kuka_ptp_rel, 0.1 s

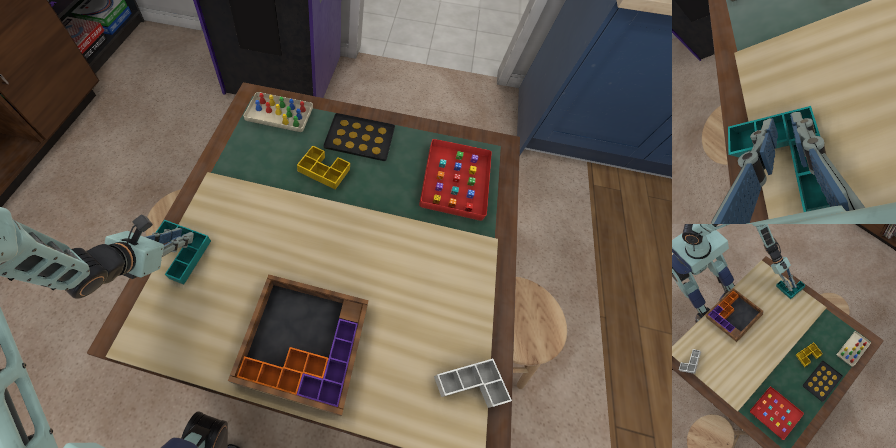R joints -41 48 6 116 -118 37 -24, 512 303 78, 69 1 -73, 1 -100 0, 22. Torso joints 377. Base. Camera 246 -202 896, 47 17 -87, 36 -93 1

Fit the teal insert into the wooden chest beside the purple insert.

PTP_REL {A1 0.29, A2 1.18, A3 -0.03, A4 -0.77, A5 -0.89, A6 0.16, A7 0.61}
